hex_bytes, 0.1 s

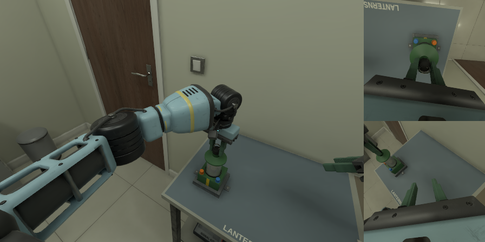R 418 364 304, -26 75 60, 92 0 40, 38. L 127 443 438, 0 100 -1, -75 0 67, 29. Base. Camera 629, 0 58 81, 100 0 0

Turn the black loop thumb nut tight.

800800800800800800A8880080080080080078EA3B800800800
